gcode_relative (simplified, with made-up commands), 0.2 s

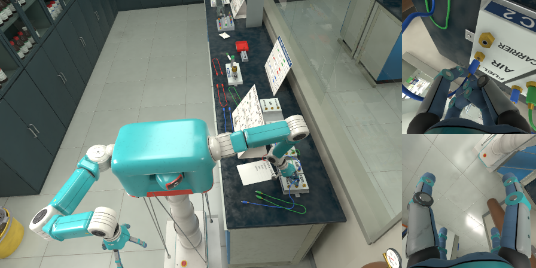R 401 -120 1290, 0 0 -100, 0 100 0, 126, tips 0 -73 123, 72 0 123, 0 72 123, -72 0 123. L -27 676 933, 36 61 -71, -35 -61 -71, 0, tips 0 -17 96, 10 0 123, 0 17 69, -6 0 122. Base. Camera 731 227 2226, -67 -5 -74, 3 100 -8

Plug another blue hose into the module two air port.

T2 G91 G1 X1.1 Y-0.6 Z-1.3
